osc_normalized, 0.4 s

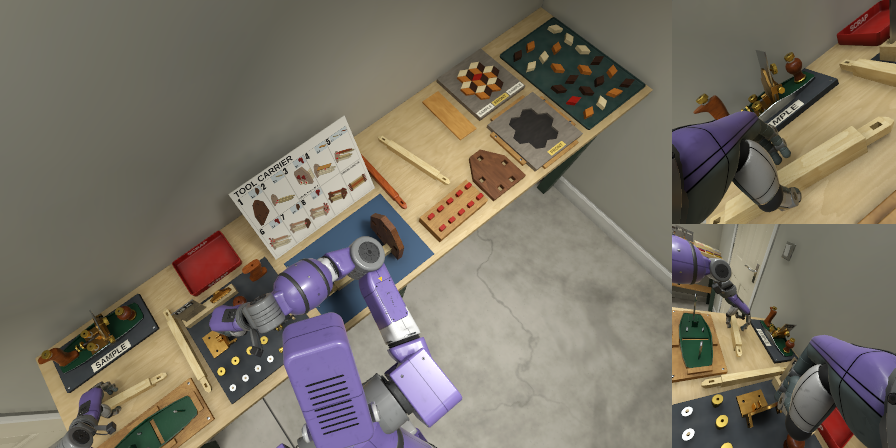R 460 123 222, 0 21 -98, 73 67 15, 0, tips 21 44 80, 18 46 124, 6 44 74, -10 40 66. L 559 531 42, -1 -5 -100, -99 16 0, 40, tips 15 -19 124, 23 -75 125, 6 -74 126, -10 -40 67. Base. Camera 124 -84 1349, 33 -16 -93, -60 -79 -8

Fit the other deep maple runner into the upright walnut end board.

[0.000, 0.000, 0.000, 0.000, 0.000, 0.000, 1.00, 0.000, 0.000, 0.000, 0.000, 0.000, 0.000, 0.000, 0.000, 0.000, 0.000, 0.000, 0.000, 0.000, 0.002, -0.063, 0.000, 0.000, 0.000, 0.17, 0.000, 0.000, 0.000, 0.000, 0.000, 0.000, 0.000, 0.000, 0.000, 0.000, 0.000, 0.000, 0.000, 0.000, 0.000]
